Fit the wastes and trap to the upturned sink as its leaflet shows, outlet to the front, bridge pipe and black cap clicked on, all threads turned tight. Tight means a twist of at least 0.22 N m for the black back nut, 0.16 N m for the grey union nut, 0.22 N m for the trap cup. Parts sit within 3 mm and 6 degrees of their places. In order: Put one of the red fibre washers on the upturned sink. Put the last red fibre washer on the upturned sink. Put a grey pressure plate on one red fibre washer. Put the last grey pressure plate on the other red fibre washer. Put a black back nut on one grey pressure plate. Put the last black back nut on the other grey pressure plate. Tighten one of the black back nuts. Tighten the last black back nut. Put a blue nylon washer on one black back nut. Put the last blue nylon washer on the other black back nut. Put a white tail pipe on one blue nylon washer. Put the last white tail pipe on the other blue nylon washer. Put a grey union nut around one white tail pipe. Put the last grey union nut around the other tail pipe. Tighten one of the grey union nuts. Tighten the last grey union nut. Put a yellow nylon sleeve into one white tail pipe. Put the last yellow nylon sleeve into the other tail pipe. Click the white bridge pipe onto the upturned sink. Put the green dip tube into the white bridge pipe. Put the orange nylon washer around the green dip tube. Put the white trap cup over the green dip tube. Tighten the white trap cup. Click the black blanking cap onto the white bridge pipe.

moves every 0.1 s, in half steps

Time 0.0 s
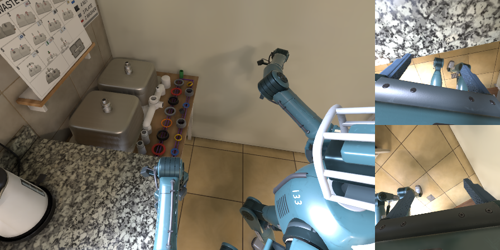C551 R612692467501600500557499582110e582626399 L493684315499600500556500583110e498639241

hold
R500498500 L500498500
R500490500e500490500 L500490500e500490500
R500480500e500478500 L500480500e500478500
R500470500e500468500 L500470500e500468500
R500464500e500462500 L500462500e500462500
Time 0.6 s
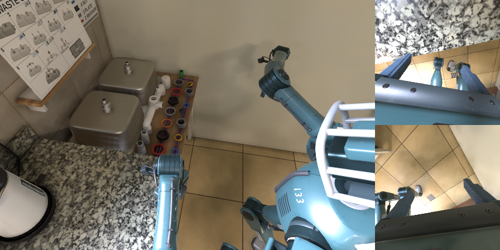C551 R612689467501600500557499582110e582622399 L493681315499600500556500583110e498635241

R500454500e500458500 L500454500e500458500
R500446500e500454498 L500446500e500454502
R500448500e500454498 L500450500e500454502
R500454500e500454500 L500454500e500456500
R500458500e500456500 L500458500e500456500
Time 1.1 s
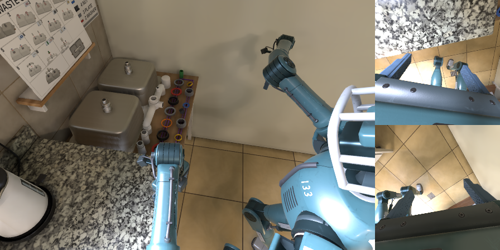C551 R612675467500600500557499582110e582609399 L493666315499600500556500583110e498623242

R500458500e500456500 L500458500e500456500
R502458500e500458500 L500458500e500456500
R500456500e500458500 L500456500e500458500
R500458500e500458500 L500458500e500458500
R500458500e500458500 L500460500e500458500
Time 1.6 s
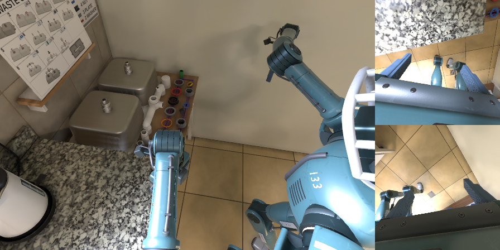C551 R612663467500600500557499582110e582598399 L493655315499600500556500583110e498611242

R500458500e500458500 L500458500e500458500
R500460500e500458500 L500460500e500460500
R500460500e500458500 L500460500e500458500
R500458500e500458500 L500458500e500458500
R500458500e500460500 L500458500e500458500
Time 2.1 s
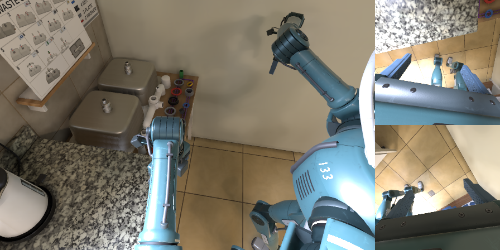C551 R612651467500600500557499582110e582586399 L493643315499600500556500583110e498600242

R500460500e500460500 L500460500e500460500
R500460500e500460500 L500460500e500460500
R500460500e500460500 L500460500e500460500
R500462500e500460500 L500462500e500460500
R500462500e500460500 L500460500e500460500
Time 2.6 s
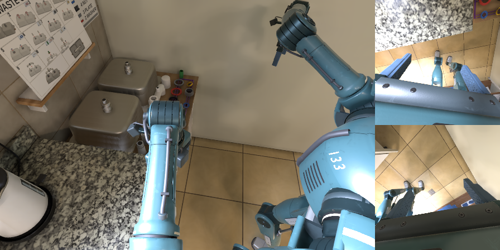C551 R612641467500600500557499582110e582575399 L493632315499600500556500583110e498589242

R500462500e500460500 L500462500e500460500
R500466500e500462502 L500466500e500462500
R500476500e498468502 L500476500e500468498
R500486500e498480502 L500486500e500480498
L500494500
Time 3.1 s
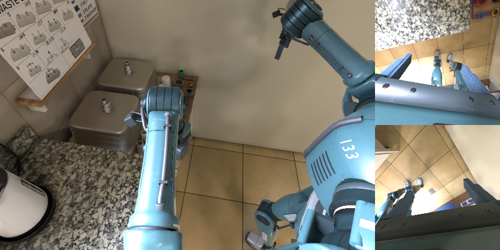C551 R612633467501600500557499582110e582566399 L493625315499600500556500583110e498580241

hold
R500498500
hold
hold
hold
R504500500500500498500
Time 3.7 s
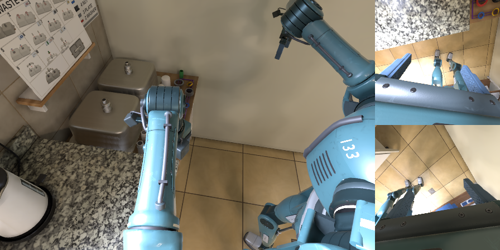C551 R612633467501600500557499582110e582566399 L493625315499600500556500583110e498580241

R514504501501498494500
R526510503503496486500
R539514504504496480500
R551516505505494473500
R563516506505490467500
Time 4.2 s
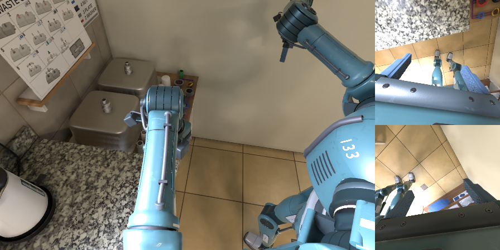C551 R620636468515599503553489584110e579571399 L493624315499600500556500583110e498580241

R575514507504486461500
R583508506504484455500
R591500505503480447500
R595488507502478441500
R595474507500474438500
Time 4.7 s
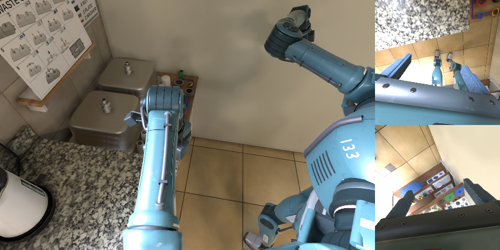C551 R643636469555583512529468590110e574585399 L493624315499600500556500583110e498580241

R591460507495470432500
R583446510491466427500
R570434513484464423500
R552422515480462418500
R530416519476462416500
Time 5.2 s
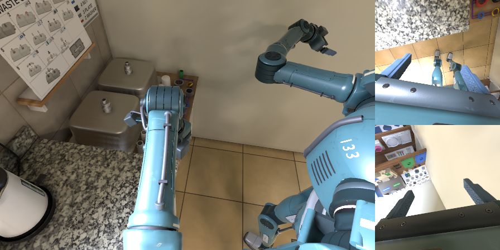C551 R663621472590533530477477595110e571607395 L493624315499600500556500583110e498580241

R504416522471460414500
R480420526469460413500
R463432528474462416500
R452444527485462427500
R446454525500458442500
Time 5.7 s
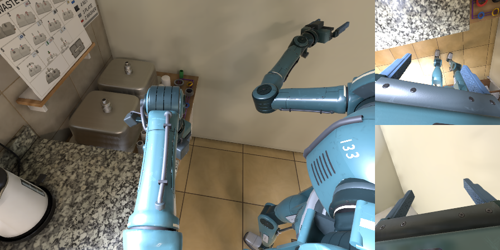C551 R657601479576477560447530579110e575633386 L493624315499600500556500583110e498580241

R440458522512452455500
R422460520512446457500
R387462517505444445500e578590474
R345478513493444426500e582582472
R309508503485446407500e585574469
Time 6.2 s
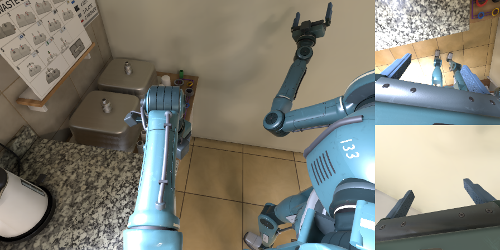C551 R630591484519449584438560550110e593657378 L493624315499600500556500583110e498580241

R298554488478448398500e589566467
R302596469475450394500
R322634449476450396500
R352662428474452398500
R382684409474452400500
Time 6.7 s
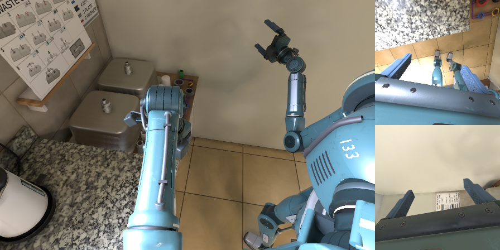C551 R581620473445490583505599515110e615671368 L493624315499600500556500583110e498580241

R419690393475454408500e595524468
R452690384473456412500e593516469
R484680377474458416500
R512666374474460424500
R534650374473462430500
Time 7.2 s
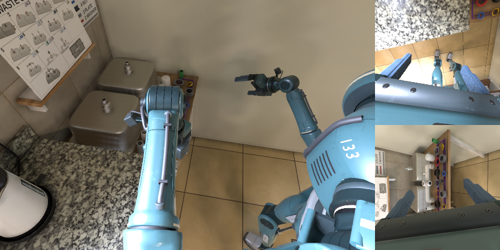C551 R570669442437558552572569510110e639675358 L493624315499600500556500583110e498580241

R548630379473464434500
R559608388476468442500
R564590395479470448500
R565572407481474454500
R562556419482478460500
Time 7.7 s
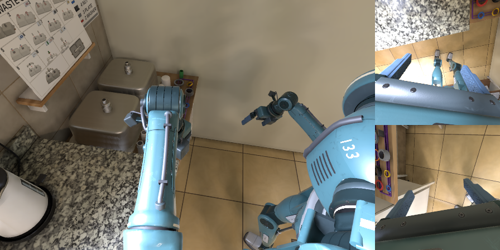C551 R585697412467592522593527525110e655673351 L493624315499600500556500583110e498580241

R554540432485482467500
R545530445487484473500
R536520460490488481500
R525514473493492487500e509498491
R515506484495496492500
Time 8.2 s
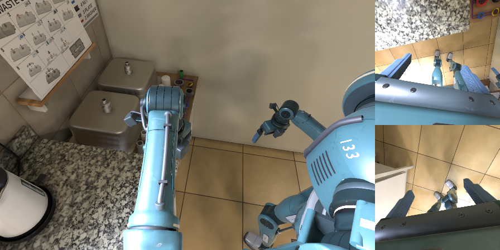C551 R597705398487599509593509535110e661671349 L493624315499600500556500583110e498580241

hold
hold
hold
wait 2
B502498501
B504495503
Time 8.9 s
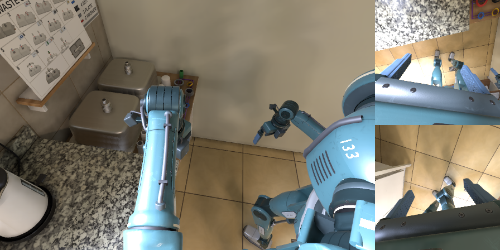C551 R597705398488599508593508535110e661671349 L493624315499600500556500583110e498580242

B507492505
B510488508
B513485510
B515482511
R500502500 B517479513
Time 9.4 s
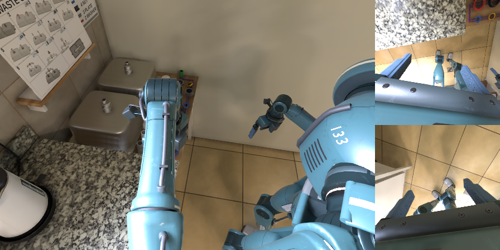C551 R593705408488599507592508539110e659671359 L491624321499600500553500585110e499580247

B520477515
B522474516
B524472518
B526470520
B528468521
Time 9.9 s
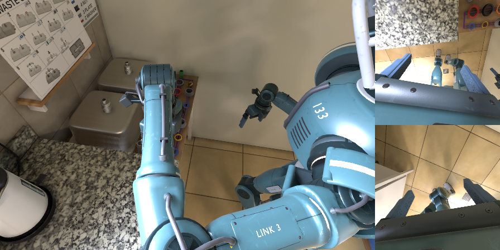C551 R583706425488599506589508545110e653671381 L488624333499600500547500588110e500580258

B529466521
B530464522
B532463524
B533462525
B533462525
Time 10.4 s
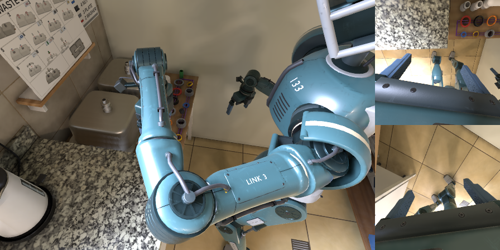C551 R569706448487599505585508552110e642671409 L482624347499600500539500592110e501580274

B533462524
B533462524
B533462525
B533462525
B532463524
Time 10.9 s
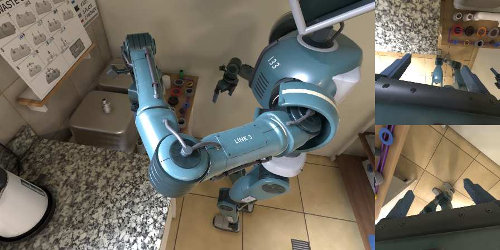C551 R551706471487599504580508560110e628671439 L474624362500600500530500595110e500580291

B531464523
B530465522
B529467521
B527468520
B525470519
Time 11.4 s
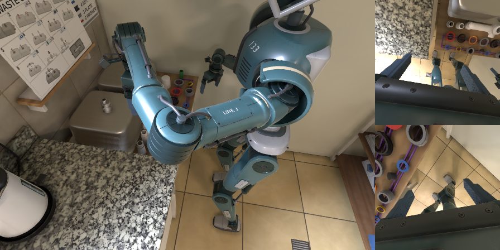C551 R535706489487599503574508566110e613671464 L467625375500600500523500597110e498580306

B523473517
B521476516
B519478515
B517480513
B514483510
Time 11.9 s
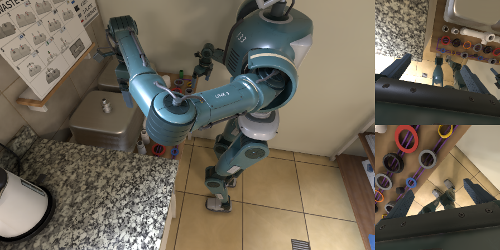C551 R522706500486599502571508570110e601671480 L461624382500600500517501599110e496580316

B511487508
B508490506
B506493505
hold
hold
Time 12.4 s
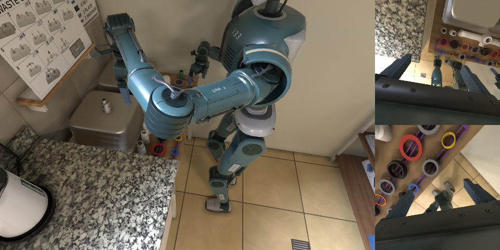C551 R518706504486599502569508572110e597671487 L459624385500600499515501599110e495580320

hold
hold
hold
B501500500
B510500500
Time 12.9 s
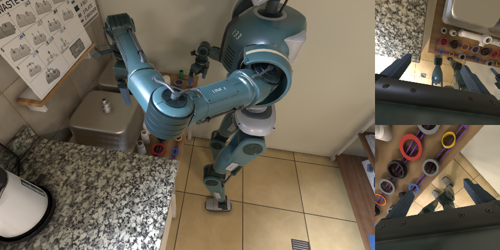C551 R518706503486599502569508572110e597671486 L459624385499600500516500599110e495580320

B525499501
B540498502
B548498502
B548498501
B540498501
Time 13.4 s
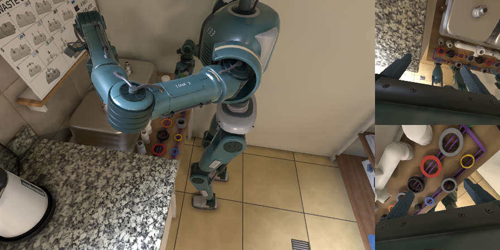C551 R496706508486599502569508572110e577671490 L437625388500600500515500599110e476580323

B525499501
hold
hold
hold
hold
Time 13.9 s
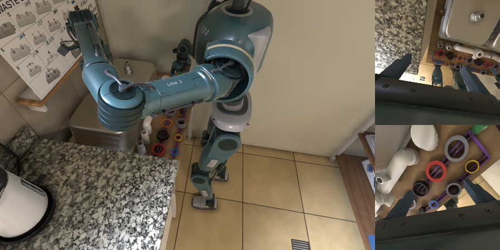C551 R492706508486599502569508572110e571671492 L434624389499600500515500599110e470580325

hold
hold
hold
R496512500500502496500 L506516501500498500500
R490530503497502492474 L513536505500494500500
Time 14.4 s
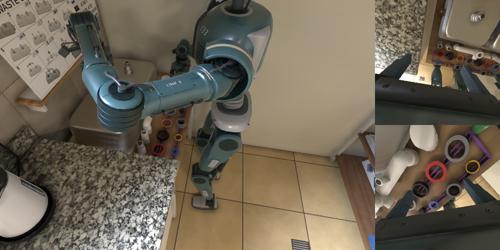C551 R491708508488599502570507571110e570671492 L434627389500600500514501599110e470581324

R484550504497504488500 L521562506500490500500
R480560504499506486500 L529580509500488500500
R480554502499506486500 L535596509500484500500
R484540502499504488500 L537600510502484500500e499534494
R492522501 L539602510502482500500e498532498
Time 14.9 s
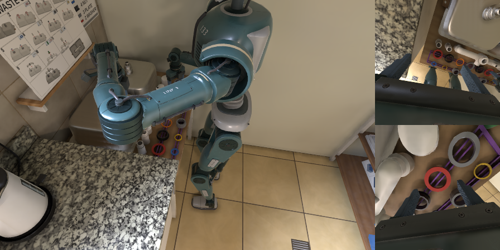C551 R487721509500600500573500568084e561674492 L443651392500600500501500600110e470589322

L539600510500482500500
L539602510500482500500
L539602510502480500474
L539600510502480498500
L539600510500480498500e489546515
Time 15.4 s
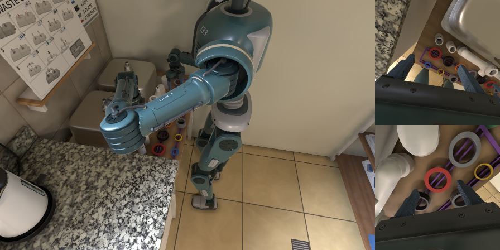C551 R487721509500600500573500568084e560674492 L453678395500600500482500598091e468601324

L539600510500480500500e490546519
L541602510500478500500e494554517
L539600508500478500500e496558520
L539600508500478500500e498560522
L537596510502478502500e502562524
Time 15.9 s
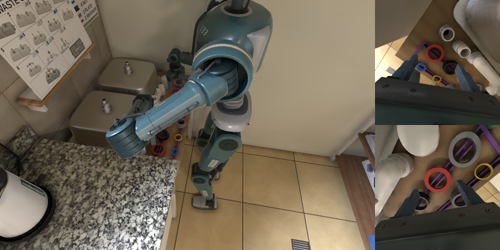C551 R487721509500600500573500568084e560674492 L464706397500600499463501593084e466615330

L537592510502478500500e506562523
L529572507500482500500e508550519
L521550506500488500500e506534516
L508524503
hold
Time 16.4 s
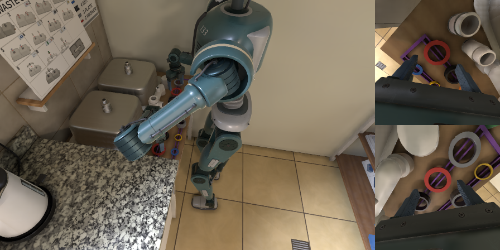C551 R487721509500600500573500568084e560674492 L469721399500600500452500588084e467627335

hold
hold
R500512500 L500512500500494500500
R500524502 L500526496500490500500
R502536502 L500538496500488500500
R502542502 L498546496500488500500
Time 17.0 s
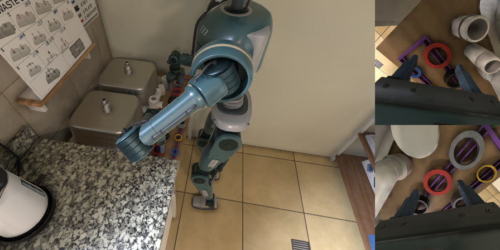C551 R487725510500600500573500569084e560674492 L469725398500600500447500585084e468630335

R502538500 L500542498
R500526500500500500474 L500532498500498500474
R500516500 L500520500
R498510500 L500510500
L500504500
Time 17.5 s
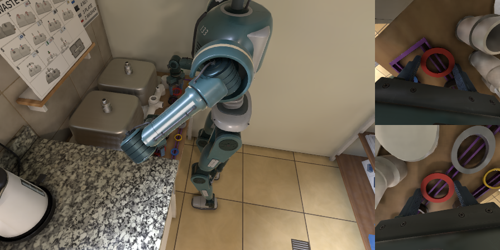C551 R487732510500600500573500569070e560674492 L469733398500600500444500583071e469634337

hold
L500502500
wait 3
R500484500 L500484500
R498460500500500500500 L498460500e493476489
R492430501503498506500 L492432505e486460485
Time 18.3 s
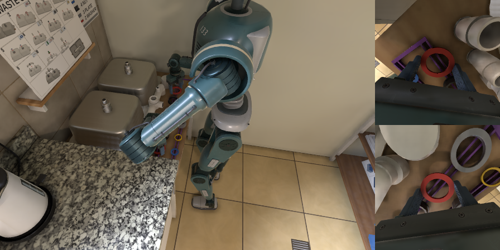C551 R487728510500600500573500569070e560674492 L469729398500600500445500583070e469632336

R484414502505496510500 L491416511e485456487
R468406501503496512500 L482408520e483456494
R448408501501494514500 L472410525500502500500e480456502
R430418503500494516500 L463414532e477458512
R420430504500494516500 L455416537e476460520
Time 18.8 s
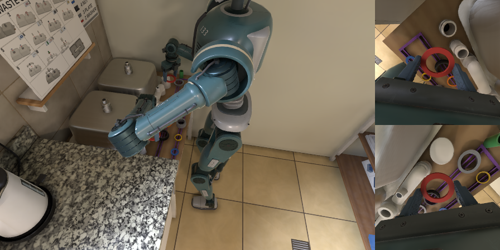C551 R476704510487599502569507572070e553675495 L463705403500600500445500583070e464620335

R410440507498494516500 L450422541e475462527
R404448509496494517500 L442428542
R403454512495496513500 L436438545
R401456512497494510500 L430444547
R401460514498494504500 L424452548
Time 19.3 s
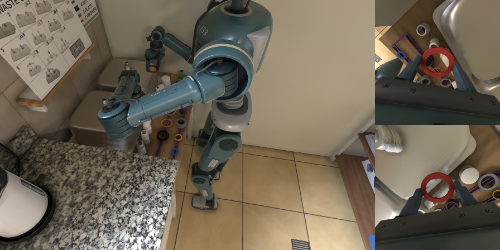C551 R451690512475597498564517575070e529672500 L447686415500600500445500583070e457611344

R403466514498494498500 L418460546
R403470512499494492500 L414472547e480484558
R404474509503494486500 L412480547500502502500e482486562
R410482507504494478500 L410490545e485496570
R420490504503494474500 L408498541
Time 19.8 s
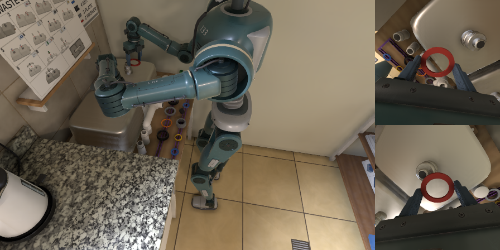C551 R425682516487599498561510579070e500658505 L423679428500600500445500584070e452608360

R444496502504496478500 L409508539
R468500499502496484500 L419514532
R486500499501498492500 L438516524
L455514516
L477510506
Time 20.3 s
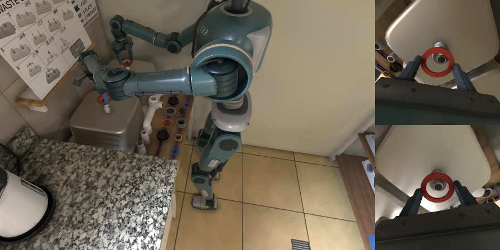C551 R416681516500600500560500580070e488646505 L404681435500600500445500584070e452612380

R500502500
hold
hold
R500510500 L498512502
R502522502 L496524504
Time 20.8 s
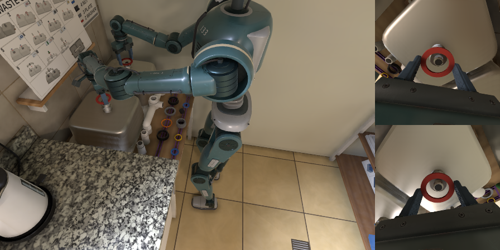C551 R416682516500600500560500580070e488646505 L403683436500600500445500584070e452612381

R502532502 L498532504
R502534502 L498534502
R500538500 L500538500
R500544500 L500544498
R500550500 L500552500
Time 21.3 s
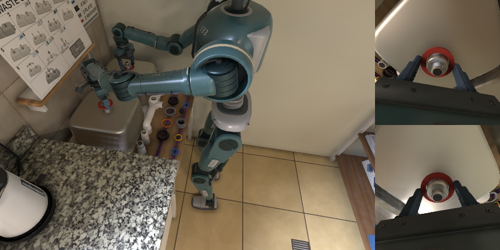C551 R416691516500600500560500580070e490648504 L403691436500600500445500584070e454618385

R502552500 L500554502
R502542498 L500542500
R500526498 L500526500
R500514500 L500514500
hold
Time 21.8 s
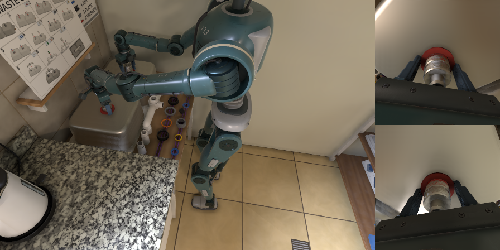C551 R416699516499600500560500580070e490649503 L403700436499600500446500584070e457623390

hold
R502514500500500498515 L500514498502500498515
hold
R502514502
L503514494500498500500
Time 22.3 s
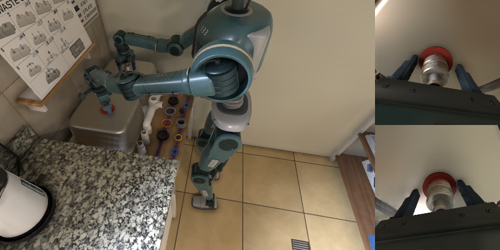C551 R415700515500600501559500580084e490648503 L402700437500600500446500584084e457623391

R507510507 L503510492
R505494508 L503494492e490488481
R507476507498500500500 L505472493
R508454501497490508500 L519454508502502500500
R516448496495478515500 L542456520500504500500
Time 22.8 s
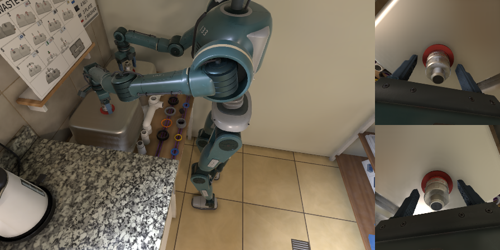C551 R417695516497600500557502582085e492650504 L404696437500600500446500584085e454619385

R534460495496472517500 L569472531500506500500
R552472495498470516500 L589486541500508500500
R566486495498468516500 L599498544500508498500
R572496499500468516500 L601504544500508498500e500498502
R577508502503468512500 L603510544500508500500e501500510
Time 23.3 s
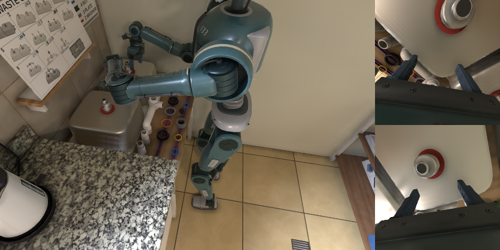C551 R431688515483598495531510595085e510663508 L427692447500600500452500588085e453617380

R579514506505468510500 L603514542500506500494e504508518
R584522512505466508500 L602520540500506498500e508516521
R588528515507466505495 L600522538500508498500e511520529
R591534521508466501500 L600528536500508500500e513522533
R591540525510468497500 L602536534500506500500e516526537
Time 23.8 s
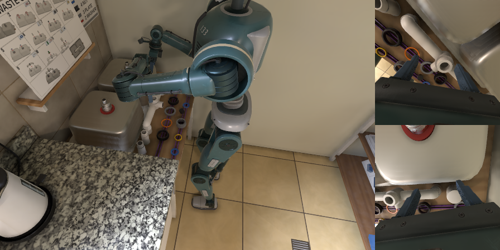C551 R454694518478597495499505600080e536669514 L455698458500600500458500591079e455621387

R590544531510470495500 L597546529500506498500e520532538
R588548534509470491500 L591554523500506498500e524538536
R584552536509472487500 L578566516500506500500e529546531
R580554536507474485500 L563574510e531546525
R578556535506476483500 L543566504502504500500e526538518
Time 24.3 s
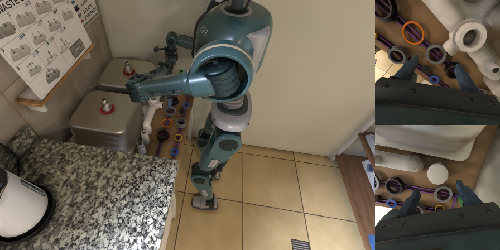C551 R477708527488599498472499596080e558665522 L477714464500600499462500593079e462631396

R573554531504480481500 L524548500e517526508
R558542522502486484500 L512526499
R538528514501490490500
R521516506
hold
